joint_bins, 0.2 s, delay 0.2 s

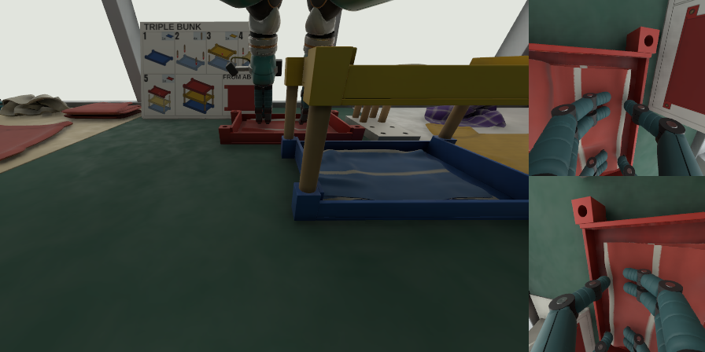R joints 106 41 -77 66 -103 73 50, 687 -112 30, 29 0 -96, -96 -1 -29, 17, tips 0 -18 146, 12 17 146, -12 17 147. L joints 115 24 -89 49 -93 69 52, 690 3 31, 29 0 -96, 96 0 29, 18, tips 0 18 146, 12 -16 146, -12 -17 147. Torso joints 398. Base. Head 0 32. Camera 187 0 146, 85 0 -53, 0 -100 0

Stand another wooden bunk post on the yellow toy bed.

128 128 128 128 128 128 128 37 128 128 128 128 128 128 128 128 128 128 128 128 128 128 128 128 37 128 128 128 128 128 128 128 128 128 128 128 128 128 128 128
